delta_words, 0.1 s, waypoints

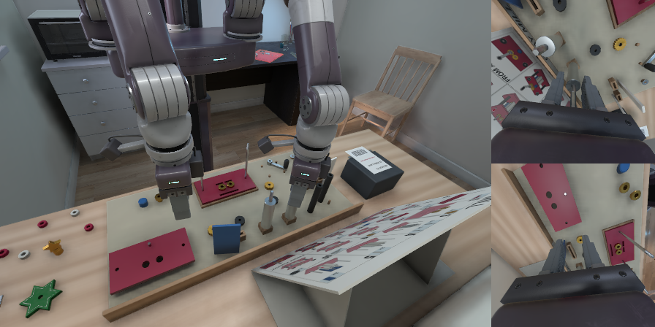R -105 350 281, 0 100 0, -25 0 97, 35. L 138 390 351, -1 100 0, 27 0 96, 35. Base. Camera 497, 3 65 76, 100 -5 0

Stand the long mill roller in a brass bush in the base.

R left 1 down 1 near 1 ccw 1 L right 0 tipaway 0 close 35 B500500500
